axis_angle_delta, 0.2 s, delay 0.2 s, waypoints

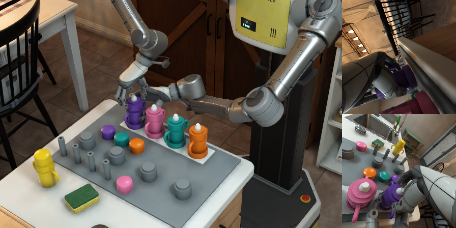R 556 -247 117, 0 2 -100, 93 -36 -1, 50, tips 13 16 134, 26 82 135, 7 82 135, -11 44 68. L 550 -246 54, 94 -11 -33, 12 99 0, 50, tips 13 -17 134, 25 -82 135, 7 -84 135, -11 -83 132. Base. Camera 1700 908 1366, -59 -51 -63, -63 77 -3

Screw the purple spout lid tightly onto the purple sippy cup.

right position: -0.2 0.1 -0.2; rotation: -0.01 0.01 -1.00 50.1; gripper: 3.3; thumb: 0.6 5.3 -2.0; index: -0.3 -2.6 -0.7; middle: -0.1 -2.5 -0.9; ring: 0.0 0.0 -0.5
left position: -0.1 -0.1 0.0; rotation: 0.05 -0.77 0.64 0.1; gripper: 3.5; thumb: 0.7 -5.5 -2.3; index: -0.3 3.3 -1.0; middle: -0.1 1.9 -0.5; ring: 0.0 0.9 -0.2
base: 0.0 0.0 0.0
